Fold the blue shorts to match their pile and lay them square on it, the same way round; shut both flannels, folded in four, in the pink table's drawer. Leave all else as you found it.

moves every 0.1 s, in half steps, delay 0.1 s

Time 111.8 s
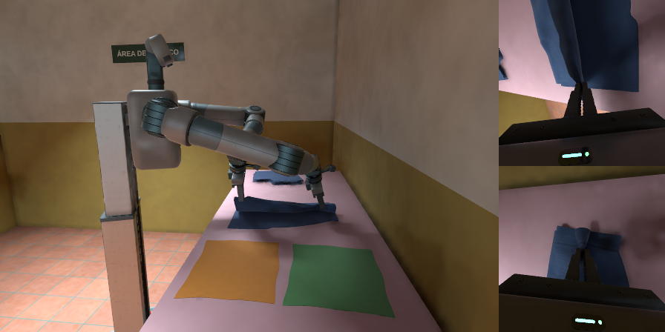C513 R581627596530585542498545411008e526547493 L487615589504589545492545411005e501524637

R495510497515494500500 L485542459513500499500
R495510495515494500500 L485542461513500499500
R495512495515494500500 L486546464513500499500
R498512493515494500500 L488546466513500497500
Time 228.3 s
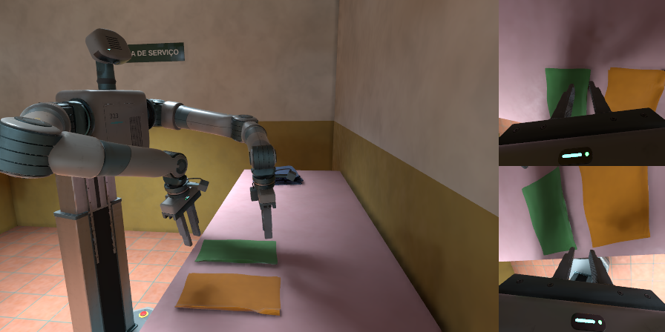C513 R452608473512596527456529415036e395520391 L512609488505598517512516402036e492529560

R488486423505542511500 L494488559484476504500
R488486423505542513500 L493490557486476503500
R489488425505542513500 L494492554486476503500
R488488429505542513500e450486484 L494494548486474502500
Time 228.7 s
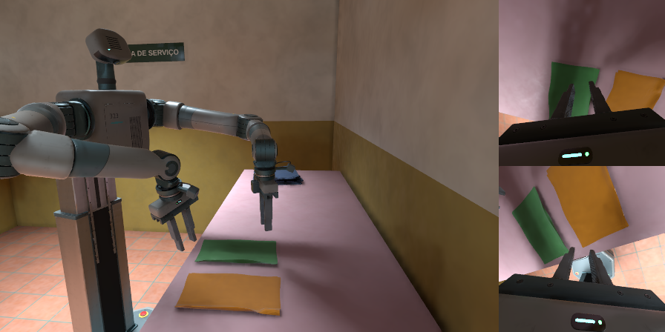C513 R451606460512595527435528429036e383519386 L511607497502600508526508404036e497530576

R491488435505540513500 L491496542486474502500
R493486440505542511500 L489498537487472499500
R494486444503542512500 L485498532487468495500
R498488447503542512500 L477502529488466492500
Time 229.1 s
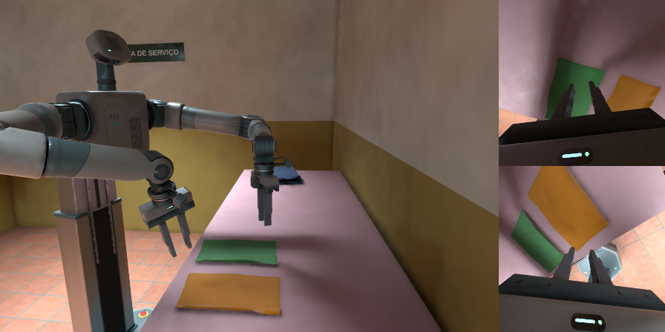C513 R449604449511595528418525448036e374517383 L510607504501600500540500408036e499531588

R500488448503542514500 L470504527487464490500
R503490449505540513500 L464504528489464489500
R506488450505542513500 L456506529488464487500
R506490450505542511500 L447508528488466487500
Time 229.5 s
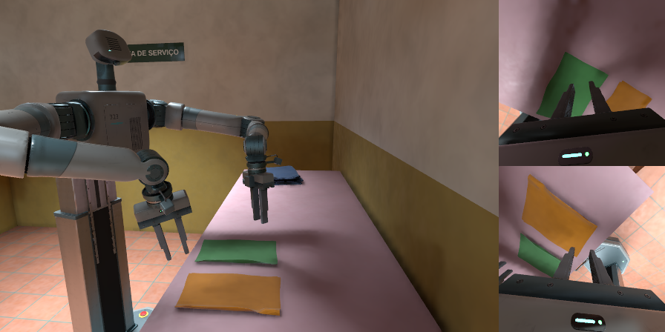C513 R449602440511596527407519470036e369516382 L506607508507600494557491418036e499533597

R508490451505542511500 L440512529487464490500
R511490452503542512500 L433514527487464490500
R513490453503542514500e503490501 L431514526489464489500
R515492453503542514500 L424518525488464487500
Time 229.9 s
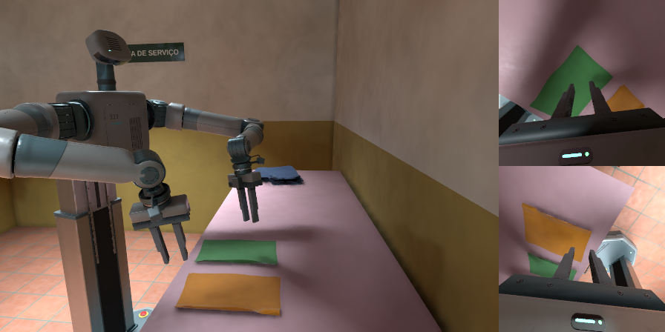C513 R451601431511595528401513493036e367516382 L497609513516598490571482433036e498537604

R515492453505542513500 L421518524488464487500
R517494456505540511500 L418520523489466489500
R516494461504538509500 L422518521489468489500
R515494468502532510500 L430518518490472491500
